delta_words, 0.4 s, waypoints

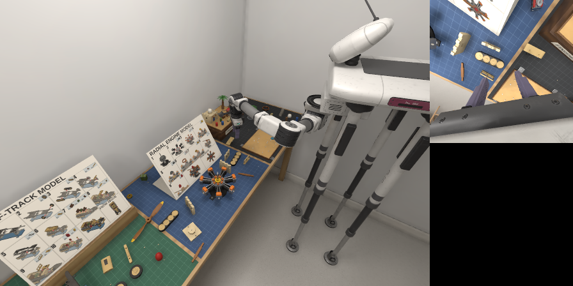R 98 790 1011, 1 100 -1, -17 1 99, 57. Base. Camera 965, -2 65 76, 100 3 0

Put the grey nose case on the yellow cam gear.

R right 53 down 20 away 137 tipaway 0 B500500500
